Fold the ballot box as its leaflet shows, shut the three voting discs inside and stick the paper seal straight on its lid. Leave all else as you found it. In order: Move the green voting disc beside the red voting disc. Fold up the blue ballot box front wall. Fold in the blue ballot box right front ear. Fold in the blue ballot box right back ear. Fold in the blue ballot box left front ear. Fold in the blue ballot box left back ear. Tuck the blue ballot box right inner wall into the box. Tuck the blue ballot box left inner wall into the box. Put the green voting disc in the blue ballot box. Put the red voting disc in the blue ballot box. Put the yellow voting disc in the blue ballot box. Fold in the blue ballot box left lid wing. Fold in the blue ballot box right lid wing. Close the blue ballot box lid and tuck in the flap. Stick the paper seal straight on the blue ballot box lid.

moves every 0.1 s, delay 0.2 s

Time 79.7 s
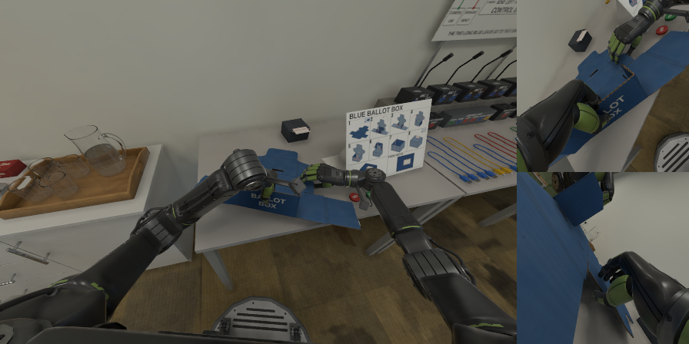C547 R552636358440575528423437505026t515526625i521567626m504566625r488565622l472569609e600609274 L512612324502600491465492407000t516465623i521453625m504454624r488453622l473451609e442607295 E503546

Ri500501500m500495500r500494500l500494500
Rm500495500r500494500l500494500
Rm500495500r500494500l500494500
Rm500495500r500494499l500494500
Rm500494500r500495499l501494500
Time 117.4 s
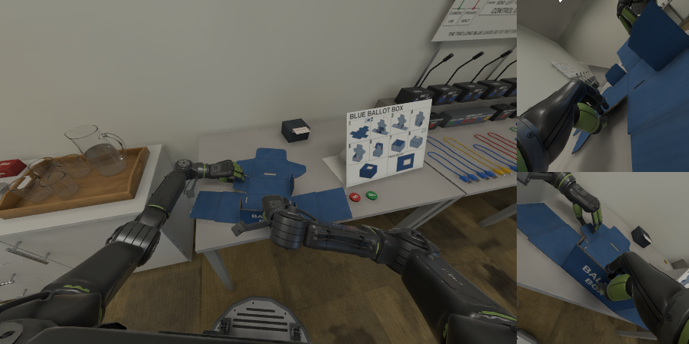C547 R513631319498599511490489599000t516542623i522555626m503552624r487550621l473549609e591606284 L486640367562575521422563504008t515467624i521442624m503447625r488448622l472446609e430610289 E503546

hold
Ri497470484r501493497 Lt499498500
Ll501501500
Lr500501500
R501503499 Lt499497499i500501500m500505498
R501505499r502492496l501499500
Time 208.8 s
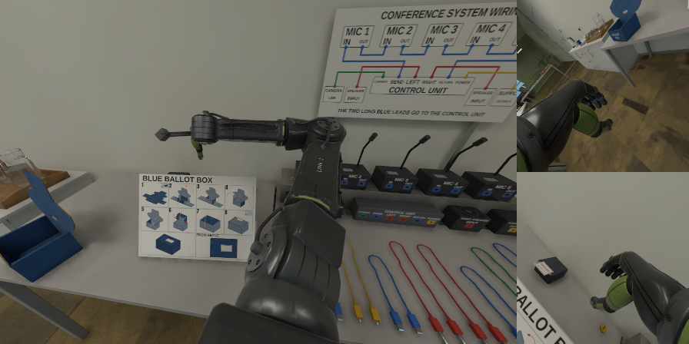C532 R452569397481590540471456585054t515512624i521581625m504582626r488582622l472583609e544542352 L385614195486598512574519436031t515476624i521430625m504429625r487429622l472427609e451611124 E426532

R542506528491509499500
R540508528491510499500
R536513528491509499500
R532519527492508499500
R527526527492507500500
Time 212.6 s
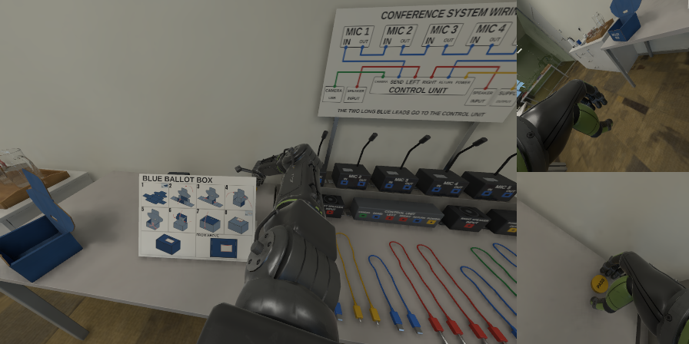C532 R498648441488599504504497600055t515512624i521581625m504582626r488581622l472583609e535562358 L385614195486598512574519436031t515476624i521430625m504429625r487429622l472427609e451611124 E426532

Rt500510500i500495500m500494500r500495500l500495500
Rt500498500r500495500l500496500
Rt500504499i500497499m500499499r500495500l500496500
Rt500509498i500493499m500497499
Rt501514497i500492498m500496499
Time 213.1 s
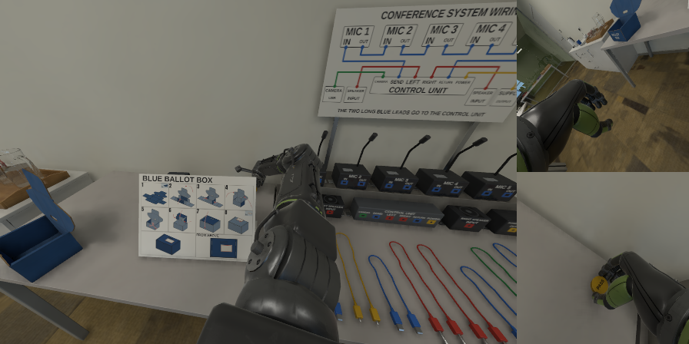C532 R498648441488599504504497600035t515521625i521572626m504571626r488568622l472570609e535562358 L385614195486598512574519436031t515476624i521430625m504429625r487429622l472427609e451611124 E426532

hold
Rt501514497i500491498m501495499r500499500l500498500
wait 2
R499485497m500496499
R499469496
R500456495
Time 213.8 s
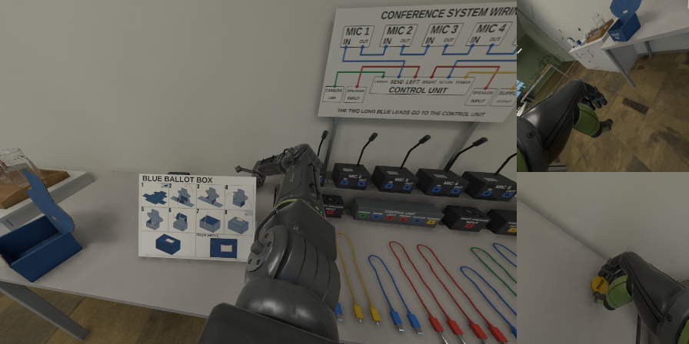C532 R498648441488599504504497600032t515523624i522570625m504570625r488564622l472566609e536561357 L385614195486598512574519436031t515476624i521430625m504429625r487429622l472427609e451611124 E426532

R499452491
R498448490
R497447490
R495447490
R493448488
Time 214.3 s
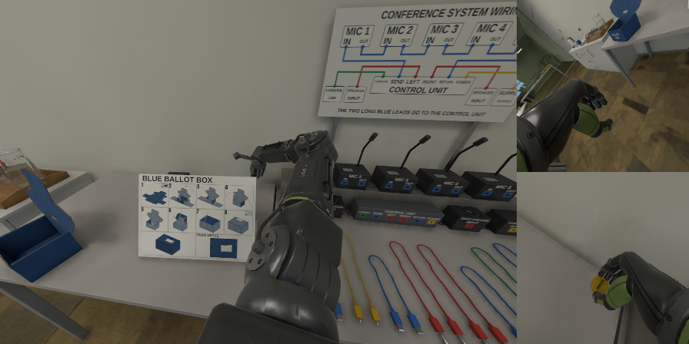C532 R497627438488599504504496600032t515523624i522570625m504570625r488564622l472566609e544550354 L385614195486598512574519436031t515476624i521430625m504429625r487429622l472427609e451611124 E426532

R490450485502498499500
R487452481504497499500
R484454477506496499500
R481456474508495498500
R479458472508494498500
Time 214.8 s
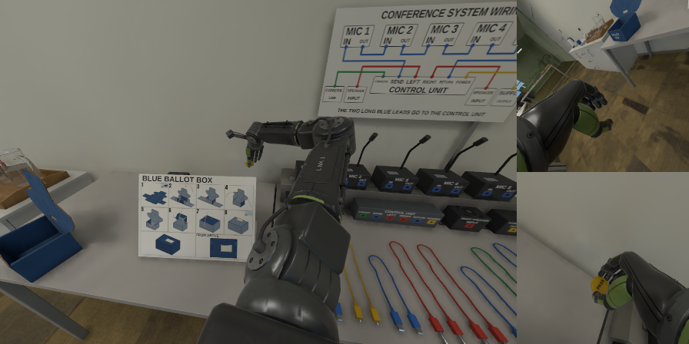C532 R492598430489599508502492600032t515523624i522570625m504570625r488564622l472566609e552538347 L385614195486598512574519436031t515476624i521430625m504429625r487429622l472427609e451611124 E426532

R478460471507494498500
R475465471508494499500e504494495
R470470471508494499500t502513497i499491498
R465477471508492500500
R461485470509491501500
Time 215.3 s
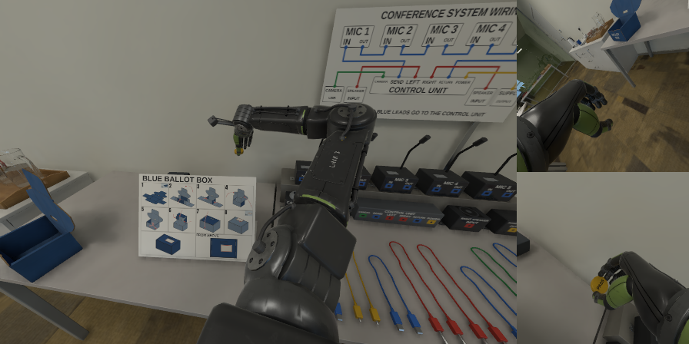C532 R480577416490597523491476597032t515523624i522570625m504570625r488564622l472566609e555532343 L385614195486598512574519436031t515476624i521430625m504429625r487429622l472427609e451611124 E426532

R458490470509490501500
R456492470509490501500
R456494470509490501500
R456494470509491501500
R457494471509491501500
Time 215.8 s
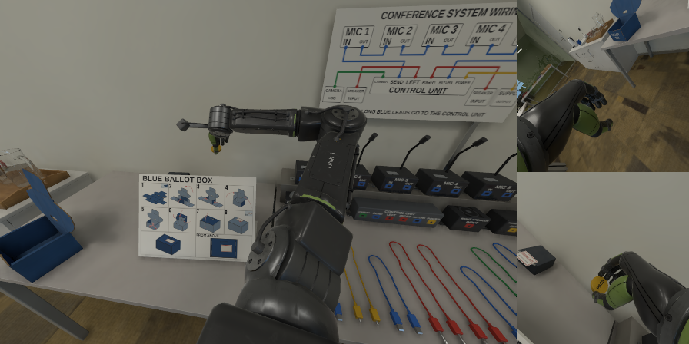C532 R458570401484592537475460588032t516523624i521570625m504570625r488564622l472566609e548537349 L385614195486598512574519436031t515476624i521430625m504429625r487429622l472427609e451611124 E426532

R458494472509491501500e468536520
R467495478507492501500e472533515
R478496485505495501500e483511507
R483495488504496501500e490483500
R482496486504496501500e490468496
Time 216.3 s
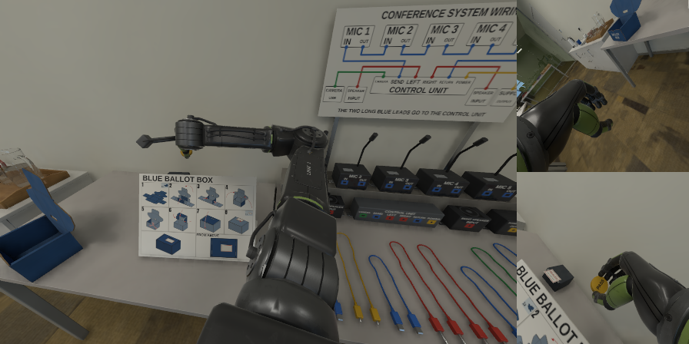C532 R438567387476585547463448577032t516523624i521570625m504570625r488564622l472566609e534550357 L385614195486598512575519436031t515476624i521430625m504429625r487429622l472427609e451610124 E426532

R482496486503496501500e489470495
R487498490502497501500e492483497
hold
hold
hold
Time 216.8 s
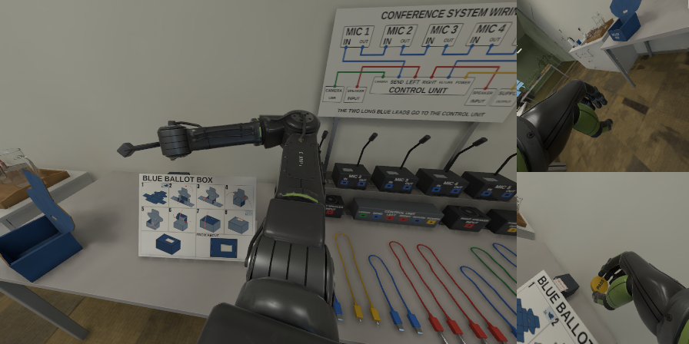C532 R430566382472582550460443571032t516523624i521570625m504570625r488564622l472566609e530538356 L385614195486598512575519436031t515476624i521430625m504429625r487429622l472427609e451611124 E426532

hold
hold
hold
R501499499
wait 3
B501501499
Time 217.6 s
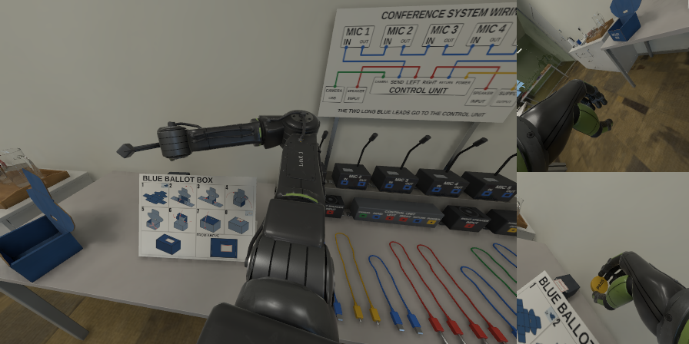C532 R430566382472582550460443572032t516523624i521570625m504570625r488564622l472566609e530539355 L385614195486598512574519436031t515476624i521430625m504429625r487429622l472427609e451611124 E426532

B503504495
B505509491
B507513487
B509516484
B512520480
R500499499 B514523476
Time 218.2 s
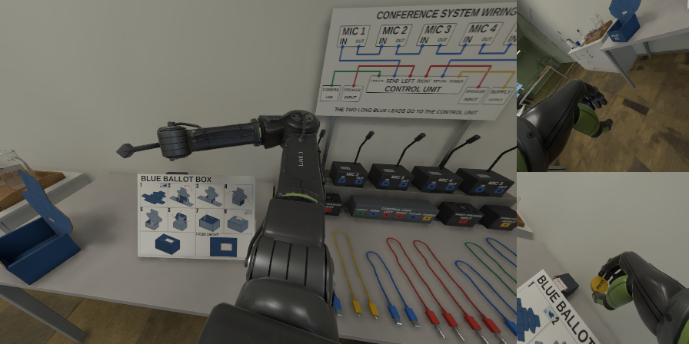C533 R430566382472582550460443572032t516523624i521570625m504570625r488564622l472566609e529538355 L385614195486598512574519436031t515476624i521430625m504429625r487429622l472427609e451611123 E426532

B516527472
B519530469
B521533465
B523536461
B525540458
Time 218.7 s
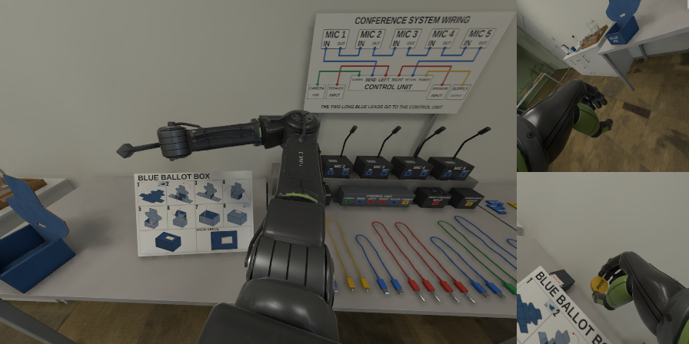C532 R430566382472582550460443572032t516523624i521570625m504570625r488564622l472566609e529539353 L385614195485598512574519436031t515476624i521430625m504429625r487429622l472427609e447611123 E426532

B527543456
B528545453
B530547450
Rt500513498 B532550447
B534552445
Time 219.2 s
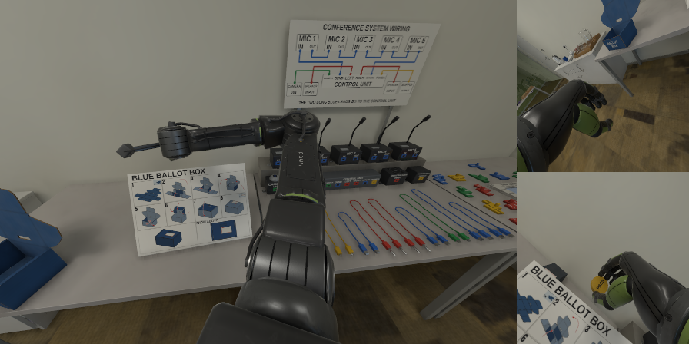C532 R430566382472582550460443572032t516523624i521570625m504570625r488564622l472566609e530539356 L385614195486598512574519436031t515476624i521430625m504429625r487429622l472427609e451611124 E426532

B535554442
B537556440
B538558439
B539559437
B540560436
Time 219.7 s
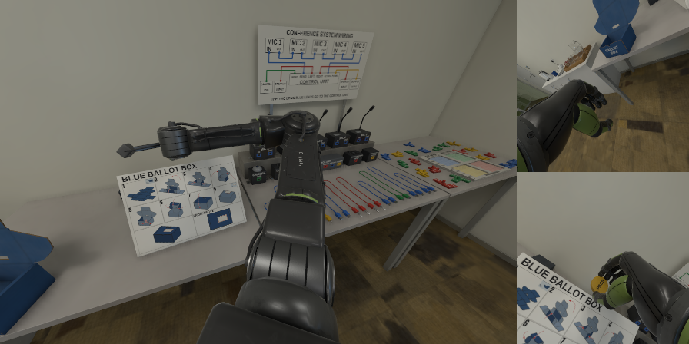C532 R430566382472582550460443572032t515523624i521570625m504570625r488564622l472566609e529539356 L385614195486598512574519436031t515476624i521430625m504429625r487429622l472427609e451611124 E426532

B540561435
B541563434
B542563432
B542563432
B542563432
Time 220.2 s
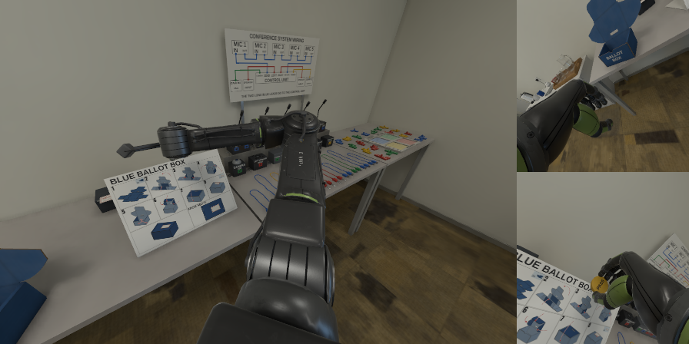C532 R430566382472582550460443572032t515523624i521570625m504570625r488564622l472566609e530539352 L385614195486598512574519436031t515476624i521430625m504429625r487429622l472427609e445611123 E426532

B542564433
B542564433
B542563433
B541562433
B540561434
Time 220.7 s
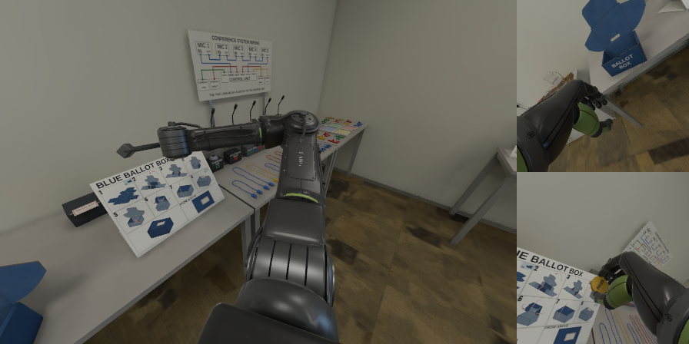C532 R430566382472582550460443571032t515523624i521570625m504570625r488564622l472566609e530539353 L385614195486598512574519436031t515476624i521430625m504429625r487429622l472427609e445611123 E426532

B540560436
B539559437
B538558438
B537556440
B536555442
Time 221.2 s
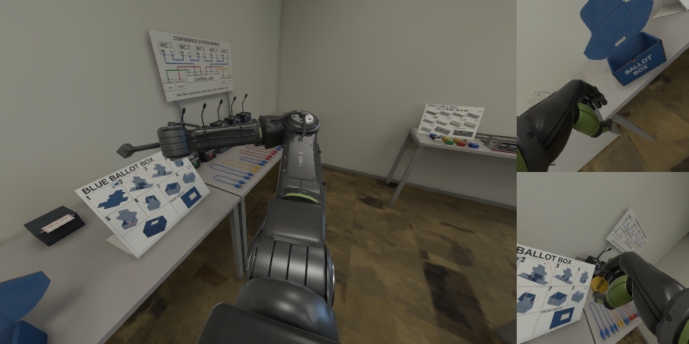C532 R430566382472582550460443571032t515523624i521570625m504570625r488564622l472566609e530539353 L385615195486598512574519436031t515476624i521430625m504429625r487429622l472427609e446611123 E426532

B534552445
B532550447
Rt502513497 B530548450
B529546452
B527543455
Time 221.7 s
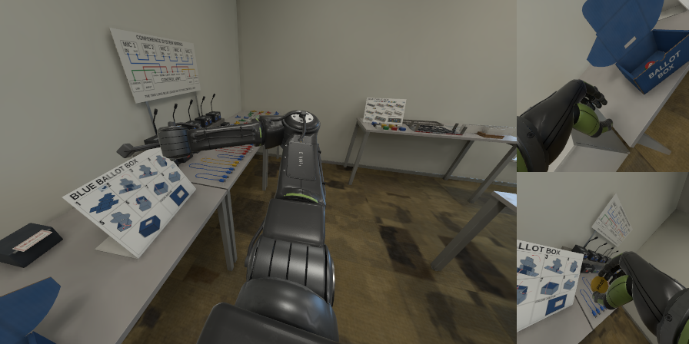C532 R430566382472582550460443571032t515523624i521570625m504570625r488564622l472566609e530539356 L385615195486598512574519436031t515476624i521430625m504429625r487429622l472427609e451611124 E426532

B525539458
B523536461
B521534465
B519531468
B517527472
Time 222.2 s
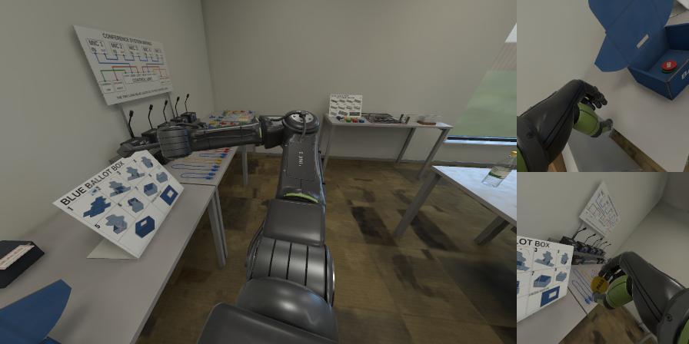C532 R430566382472582550460443571032t516523624i521570625m504570625r488564622l472566609e530539356 L385615195486598512574519436031t515476624i521430625m504429625r487429622l472427609e451611124 E426532

B514523475
B512520479
B510517483
B507513487
B505509491
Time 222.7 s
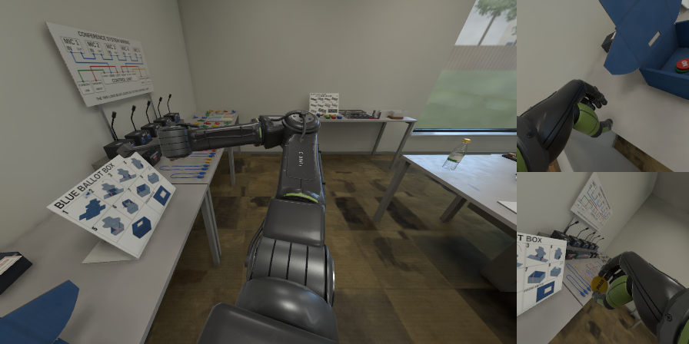C532 R430566382472582550460443571032t516523624i521570625m504570625r488564622l472566609e530539355 L385615195486598512574519436031t515476624i521430625m504429625r487429622l472427609e450611124 E426532

B503505495
hold
hold
hold
hold
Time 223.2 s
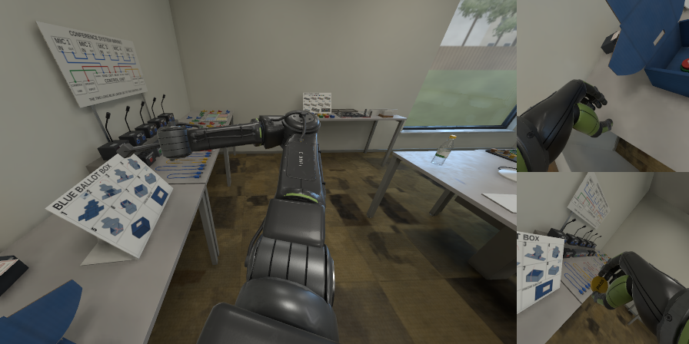C532 R430566382472582550460443572032t516523624i521570625m504570625r488564622l472566609e530539356 L385615195486598512574519436031t515476624i521430625m504429625r487429622l472427609e451611124 E426532

hold
E501500
E512502
E535506
E566513
E598519
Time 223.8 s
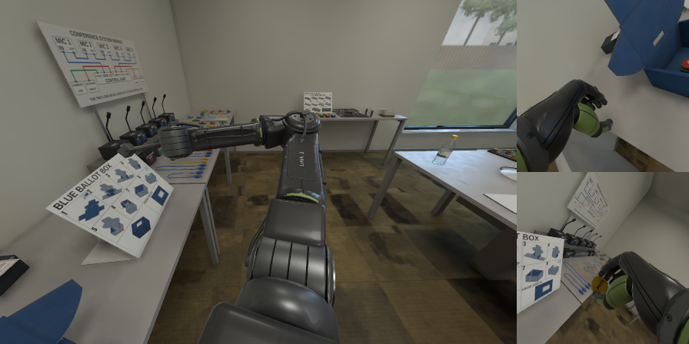C533 R434566384473582551462443572032t516523624i521570625m504570625r488564622l472566609e533539355 L385614198486598512573519434031t515476624i521430625m504429625r487429622l472427609e449611125 E428532

E625525
E644528
E652530
E650529
E636527
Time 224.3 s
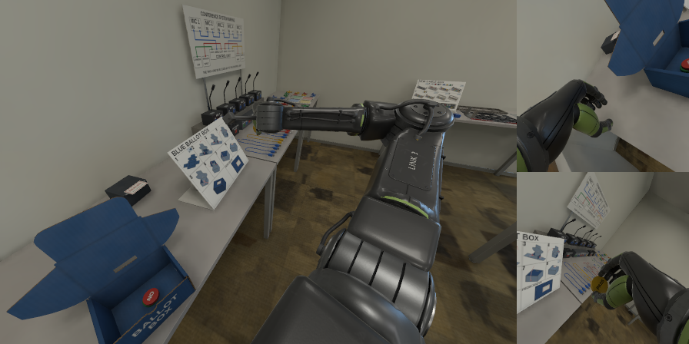C538 R519563400501582557501443582032t516523624i521570625m504570625r488564622l472566609e591536327 L386612260494598517532519407031t515476624i521430625m504429625r487429622l472427609e407608166 E456537

Rt500513497 E612522
E580516
hold
hold
hold
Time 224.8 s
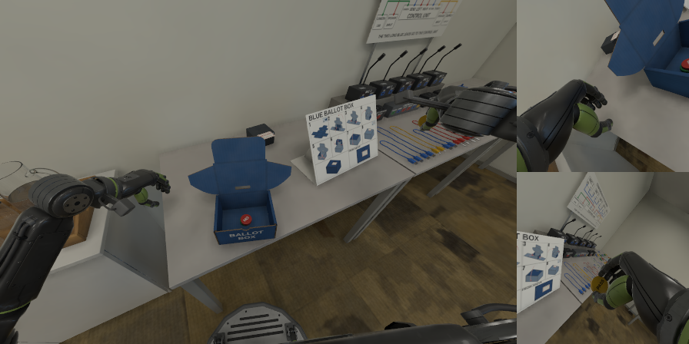C546 R629560350538582543555443561032t516523624i521570625m504570625r488564622l472566609e636533247 L437609332507598517463519409031t515476624i521430625m504429625r487429622l472427609e391605247 E498546

hold
hold
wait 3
Re504514502
Re506525504
Re505524504
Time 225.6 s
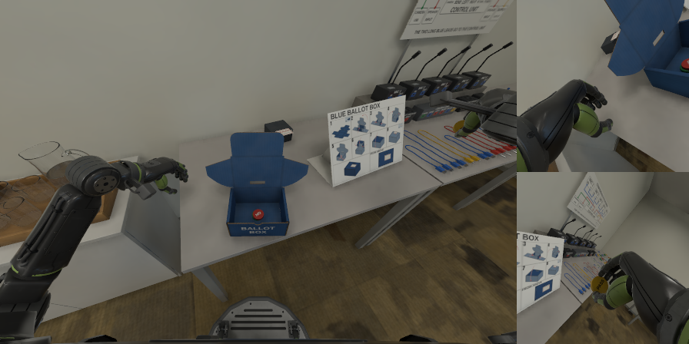C547 R634560344540582541557443558032t515523624i521570625m504570625r488564622l472566609e637535242 L442609335507598517459519411031t515476624i521430625m504429625r487429622l472427609e392605252 E500546

Re503518503
Re502514503
Re502512502
Re501510503
hold
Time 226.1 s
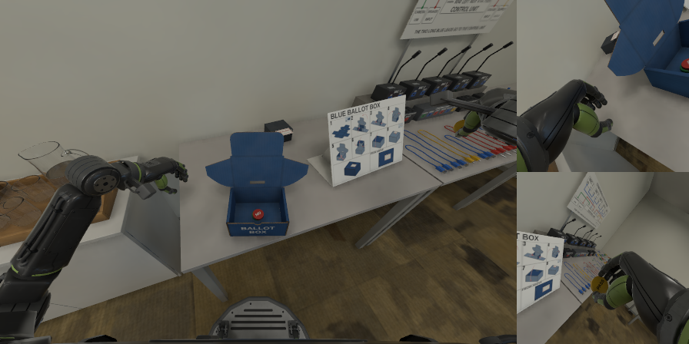C547 R634560344540582541558443558032t515523624i521570625m504570625r488564622l472566609e639545244 L442609335507598517459519411031t515476624i521430625m504429625r487429622l472427609e392605252 E500546

Re501507501
hold
Re500506503
hold
hold
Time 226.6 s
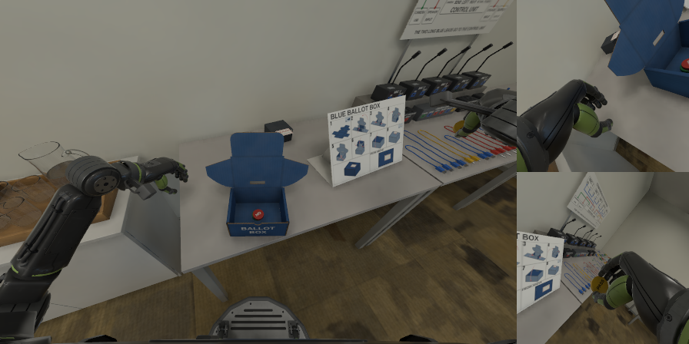C547 R634560344540582541558443558032t515523624i521570625m504570625r488564622l472566609e639548244 L442609335507598517459519411031t515476624i521430625m504429625r487429622l472427609e392605252 E500546

hold
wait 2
R500500499
R502501497
R504504494500501500500
R505507491499502501500
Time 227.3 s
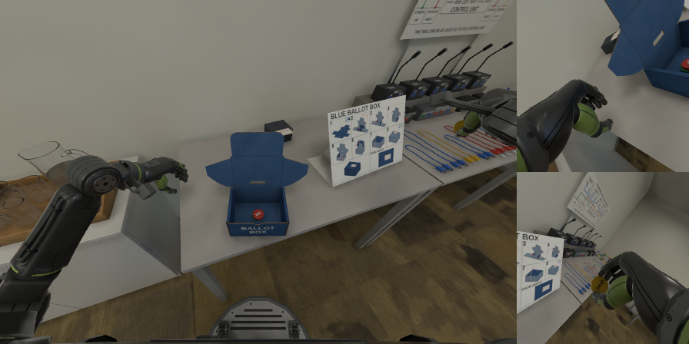C547 R635561344540582541558443558032t515523624i521570625m504570625r488564622l472566609e639549244 L442609335507598517459519411031t515476624i521430625m504429625r487429622l472427609e392605252 E500546

R506509490498502501500
R506512489498503502500
R506515488499503502500
R504518487499502502500t502513497
R501521487498501502500e500520490 Le500499500
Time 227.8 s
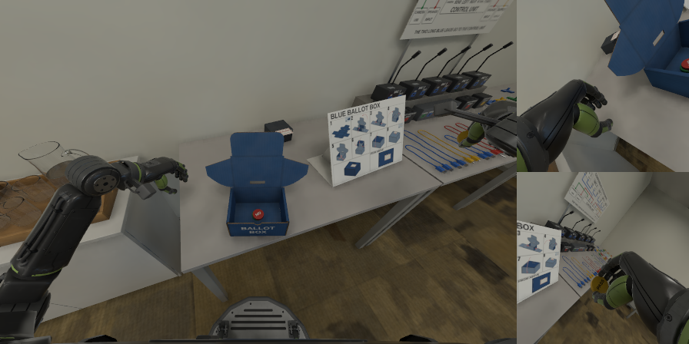C547 R638566339540584537561446557032t515523624i521570625m504570625r488564622l472566609e640553241 L442609335507598517459519411031t515476624i521430625m504429625r487429622l472427609e392605252 E500546

R498525488497501502500e499524493
R493528490497500503500e498529495
R487531492497498503500e496529498
R479531496497497503500e496530501
R471531499496495503500e495529506
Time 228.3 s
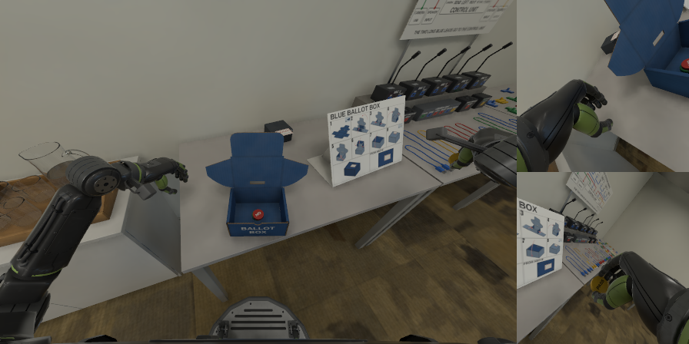C547 R636580333536587533564451559032t516523624i521570625m504570625r488564622l472566609e639565237 L442609335507598517459519411031t515476624i521430625m504429625r487429622l472427609e392605252 E500546

R466526503497493503500e495521510
R464522505497492503500e496514511
R463518506497491503500
R462514507497491503500
R460511507497490503500e493515520
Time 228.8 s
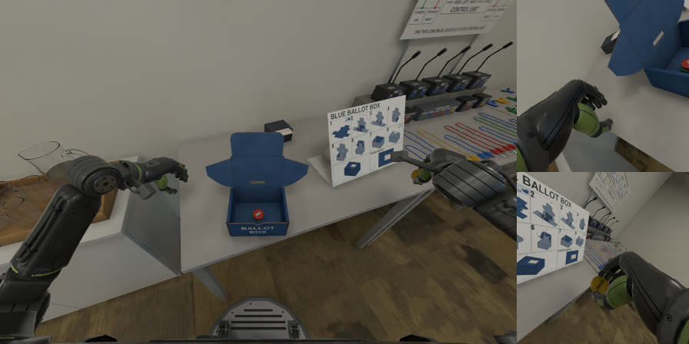C547 R620594334528591532559458569032t516523624i521570625m504570625r488564622l472566609e637577240 L442609335507598517459519411031t515476624i521430625m504429625r487429622l472427609e392605252 E500546

R459508507497490502500e493512522
R459506506498489502500e491510522
R459502506498489502500e492508522
R461500505498489502500e492505522
R464499503498490501500e492504521
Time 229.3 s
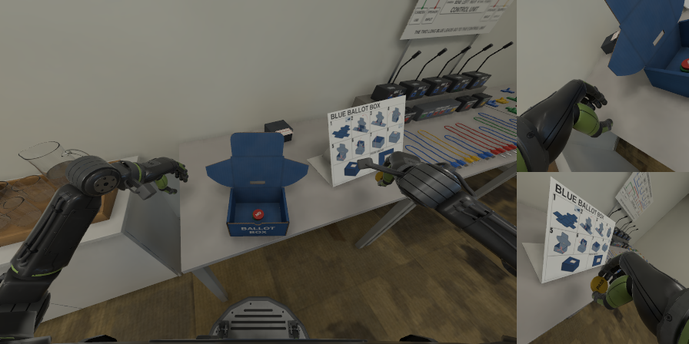C547 R595600338517593531545464582032t516523624i521570625m504570625r488564622l472566609e632585254 L442609335507598517459519411031t515476624i521430625m504429625r487429622l472427609e392605252 E500546

R467499502498491501500e492502520
R472497501498492501500e493499518
R477497501498493501500e496498514
R482497500498494501500e496499511
R487497499499496501500e498499507
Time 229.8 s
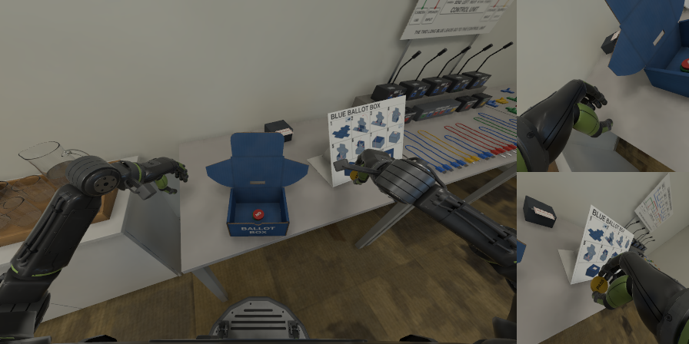C547 R579599339511595530532468589032t516523624i521570625m504570625r488564622l472566609e628586264 L442609335507598517459519411031t515476624i521430625m504429625r487429622l472427609e392605252 E500546

R492498499500497501500
hold
Rt500513497
R500499499
hold
